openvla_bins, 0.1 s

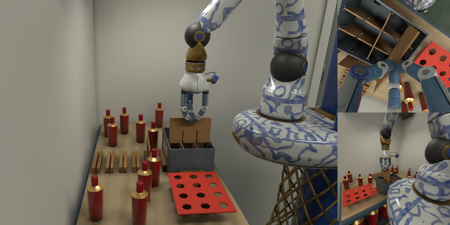R 72 17 908, -4 94 33, 15 33 -93, 0, tips 0 -9 147, 5 5 145, -5 4 146. Base. Camera 485, 4 -95 -31

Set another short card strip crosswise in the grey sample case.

128 130 128 128 128 128 15 128 128 128 128 128 128 128 128 128 128 128 128
